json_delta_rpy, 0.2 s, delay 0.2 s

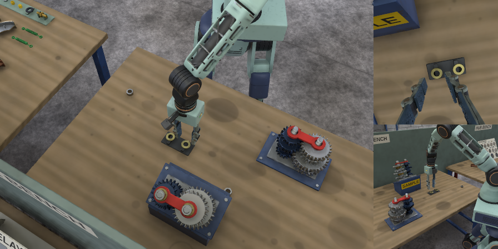R 506 -172 78, 1 1 -100, -38 -93 -1, 44. Base. Camera 1111 -132 1131, -52 -3 -85, -6 100 0

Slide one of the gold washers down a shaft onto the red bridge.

{"arm": {"position": {"x": -0.1, "y": 0.0, "z": -18.1}}}
